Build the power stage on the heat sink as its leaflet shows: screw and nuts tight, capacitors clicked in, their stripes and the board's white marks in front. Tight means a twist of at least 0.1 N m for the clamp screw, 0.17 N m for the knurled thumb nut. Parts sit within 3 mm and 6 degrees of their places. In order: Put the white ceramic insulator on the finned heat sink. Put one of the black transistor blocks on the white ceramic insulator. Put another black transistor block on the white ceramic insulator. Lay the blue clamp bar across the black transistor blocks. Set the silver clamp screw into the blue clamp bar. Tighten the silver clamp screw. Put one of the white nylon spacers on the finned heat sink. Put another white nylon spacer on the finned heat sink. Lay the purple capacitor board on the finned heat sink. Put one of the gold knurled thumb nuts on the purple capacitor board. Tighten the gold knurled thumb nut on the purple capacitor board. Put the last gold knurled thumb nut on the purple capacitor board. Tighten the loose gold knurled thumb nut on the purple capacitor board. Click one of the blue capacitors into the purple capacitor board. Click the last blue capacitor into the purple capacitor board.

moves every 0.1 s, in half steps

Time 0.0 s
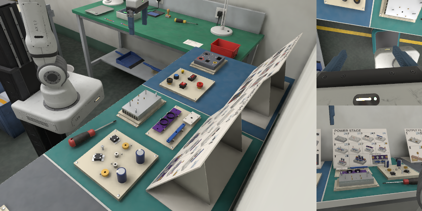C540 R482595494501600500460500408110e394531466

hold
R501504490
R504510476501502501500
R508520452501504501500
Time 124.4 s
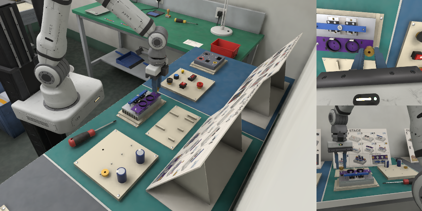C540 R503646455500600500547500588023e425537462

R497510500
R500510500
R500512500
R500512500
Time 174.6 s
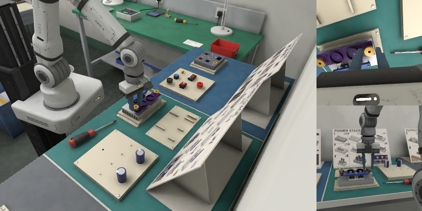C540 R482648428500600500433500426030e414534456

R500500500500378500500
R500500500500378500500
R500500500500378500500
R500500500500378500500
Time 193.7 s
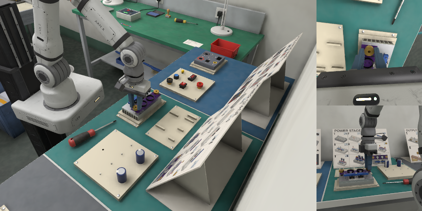C540 R482649428500600499412500547022e414534456

R500498500500544500500
R500498500500544500500
R500498500500544500500
R499498501500536500500
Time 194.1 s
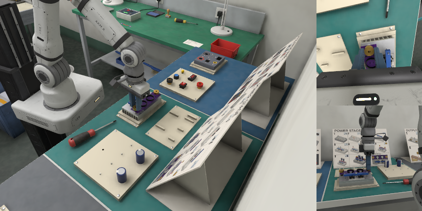C540 R483649427500600500429500570022e414534456

R500500500500488500500
hold
hold
hold
hold
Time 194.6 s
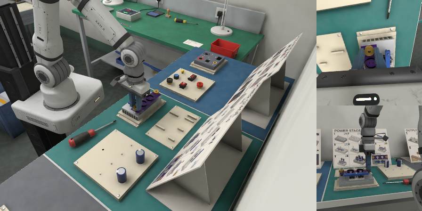C540 R483649427500600499423500564022e414534456

R500500500500510500500
R499500501501520499500
R499500501501522499500
R500500500501518501500
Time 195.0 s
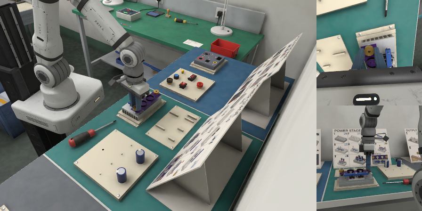C540 R483649428501600500430501572022e414534456

hold
hold
hold
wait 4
R499502501500506500500
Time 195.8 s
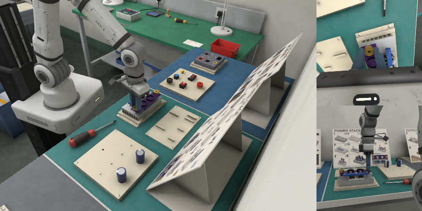C540 R483649428500600500432500574022e414534456

R499502501500510500500
R500502500500510500500
R500502500500508500500
hold
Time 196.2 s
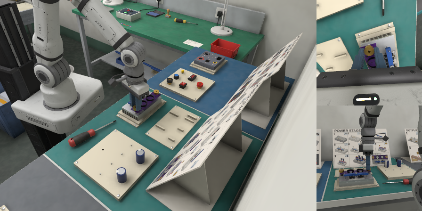C540 R483649428500600500435500576023e414534456

hold
R499502501500504500510
R499502501500502500508
hold
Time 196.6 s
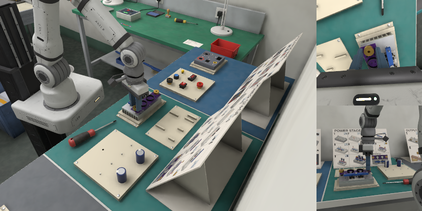C540 R482649428500600500436500577033e414534456

hold
R499496499
R500486497
R501476490500498500500
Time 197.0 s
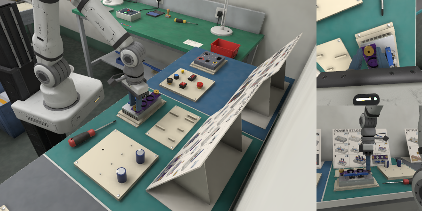C540 R482648427500600500436500577031e414534456

R505476466500486500500
R508482438500472500513
R512492408500452500500
R512496391500436500500
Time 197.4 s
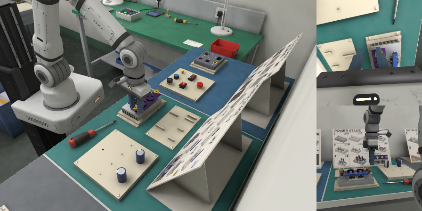C540 R484644419500600500427500568031e415535452

R514500381500424500500
R514502378500420500500
R514502378500420500500
R514502381500424500500
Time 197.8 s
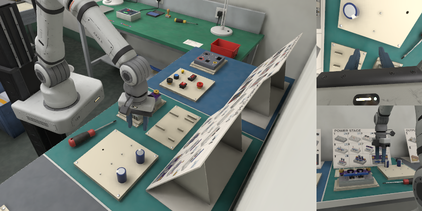C540 R487644393500600501401500516044e423540441

R512502394499436499500
R511502412499452499500
R507508439499470499500
R504512465499482501500
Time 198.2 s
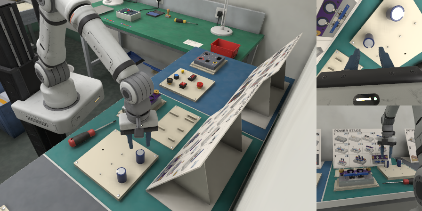C540 R489645375500600501402500481044e428545430

R501512484
hold
hold
hold
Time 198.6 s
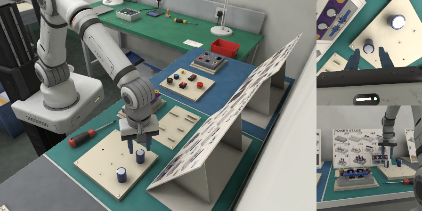C540 R490647373499600500403499478044e429546429

R500508503500500497500
R500518503
R500528503
R501532501
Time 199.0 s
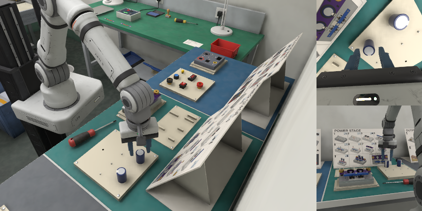C540 R490651373500600500403500478044e430547428

R500528500
R500522500
hold
R500506500
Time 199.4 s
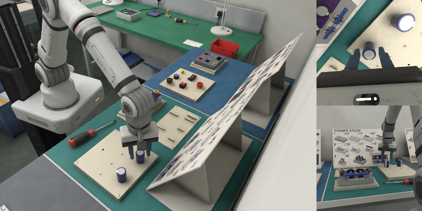C540 R490654373500600500403500478044e431548427

hold
R500500500500502500475
hold
hold
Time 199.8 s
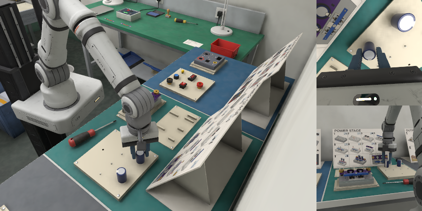C540 R490655373500600500402500478030e432548427

hold
hold
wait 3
R500482500
R499462501
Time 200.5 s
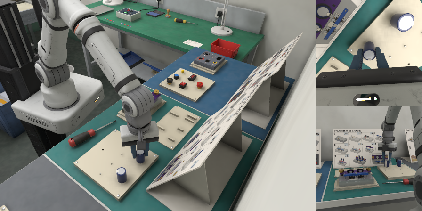C540 R490653373500600500402500478028e431548427

R499432504500498500500
R501416513500496500500
R504424541500488500500
R507450572500482500500
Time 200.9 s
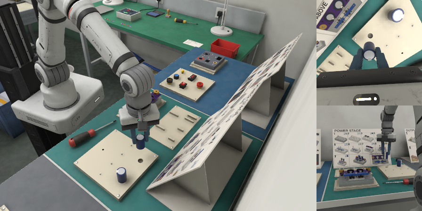C540 R490638378501600500404501473028e427543433

R510478603500474500500
R512492622500468500500
R513498631500462500500
R515498633501460501500
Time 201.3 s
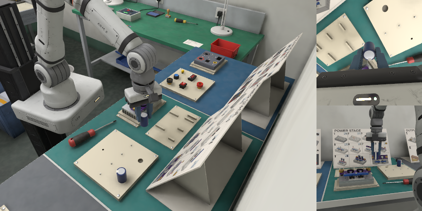C540 R492637399500600499411500455028e422538445

R513500631503460500500
R513500631503460500500
R513498631501460499500
R513498629501464499500
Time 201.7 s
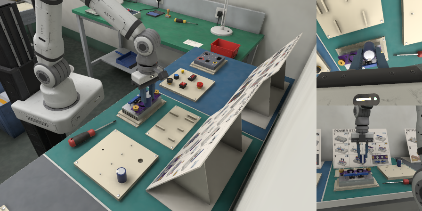C540 R495636429501600499429500430028e418535455

R512502613503472500500
R509508593501478501500
R507516561501486501500
R504524533
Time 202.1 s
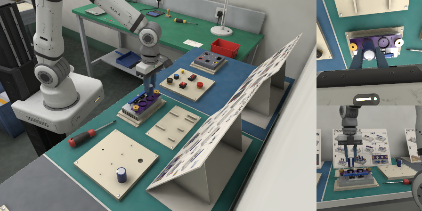C540 R496639445500600500439500421028e417535460

R500520511501498499500
hold
R500500500
hold
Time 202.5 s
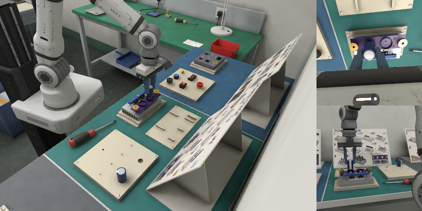C540 R496641446501600500439501421028e418535460

hold
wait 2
R500500500
R500502500500502500500
R500504500
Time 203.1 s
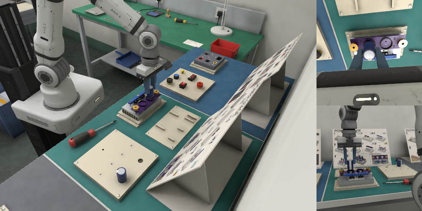C540 R496641446501600500439501421028e418535460

R500508500
R500510500
R497512500
R497512500
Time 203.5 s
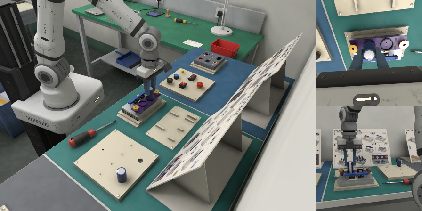C540 R496643446501600500439501421028e419535460

R500512500
R500512500
R500512500
R500514500
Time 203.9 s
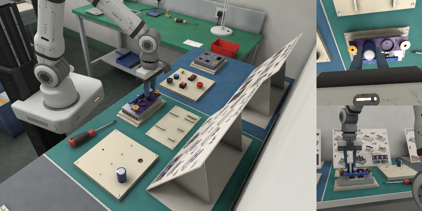C540 R496644446501600500439501421028e420535460

R500518500
hold
hold
R500508500
R499498501
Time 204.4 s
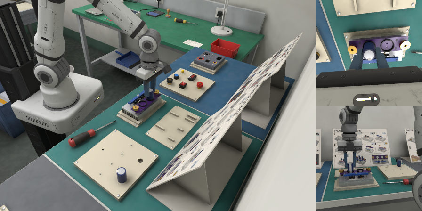C540 R496645446501600500439501421028e420535460

hold
R499496501
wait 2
R500496500500500500510
R500496500501500501506
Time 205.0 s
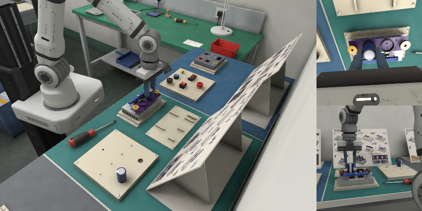C540 R496645446501600500439501421028e419535460

hold
hold
hold
hold
R499494501
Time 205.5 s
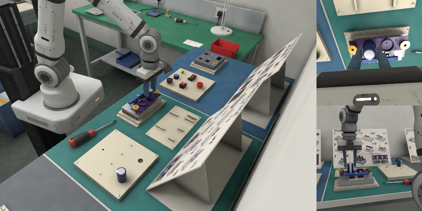C540 R496644446500600501439501421034e420535460

R499480501
R497462492
R494448475500496500500
R488454446500490500509
